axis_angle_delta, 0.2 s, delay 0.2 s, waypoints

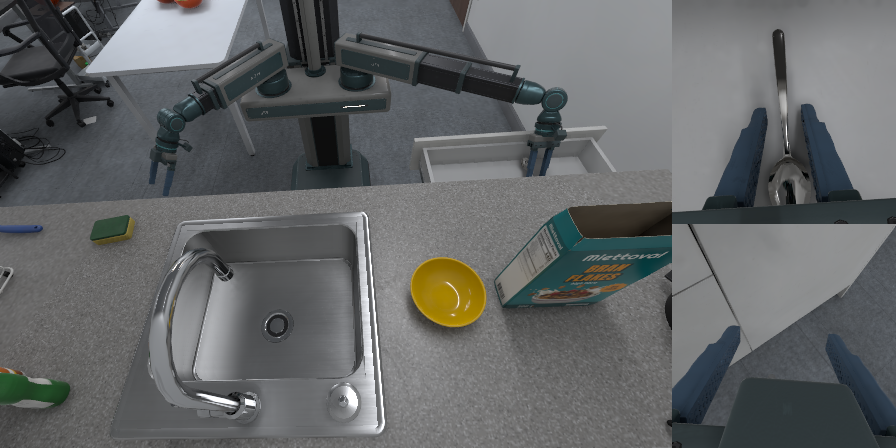R 498 -550 59, 51 -44 -74, -65 -76 0, 80. L 518 744 24, 47 1 -88, 1 -100 0, 31. Camera 1213 125 836, -55 -6 -83, 1 100 -7

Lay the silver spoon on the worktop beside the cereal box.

right position: -0.1 0.0 0.0; rotation: 0.71 0.26 0.65 0.8
left position: 0.1 0.0 -0.7; rotation: -0.12 0.99 -0.02 2.9
